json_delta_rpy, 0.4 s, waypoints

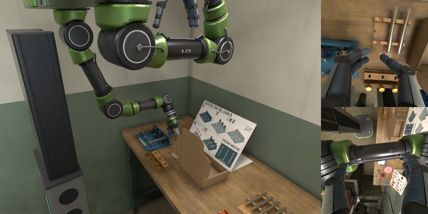R 260 -219 1630, 0 0 -100, 100 0 0, 126, tips 0 -75 146, 12 74 147, -12 74 147. L 563 119 958, 13 -1 -99, -15 -99 -1, 23, tips 0 21 146, 12 -19 147, -12 -20 147. Base. Camera -189 -737 1642, 55 74 -39, 80 -60 0

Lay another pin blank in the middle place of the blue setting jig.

{"right": {"position": {"x": 0.8, "y": -0.4, "z": -0.2}, "rotation": {"roll": 0.1, "pitch": 0.1, "yaw": 0.0}}, "left": {"position": {"x": 50.9, "y": -58.8, "z": -23.6}, "rotation": {"roll": -0.3, "pitch": -0.3, "yaw": 0.0}, "grip": 0.19, "thumb": {"thumb_x": 0.0, "thumb_y": 0.4, "thumb_z": -0.6}, "index": {"index_x": 0.0, "index_y": 0.7, "index_z": 0.0}, "middle": {"middle_x": 0.0, "middle_y": -0.1, "middle_z": 0.0}}, "base": {"forward": 0.0, "left": -0.1, "turn_left": 0.0}}
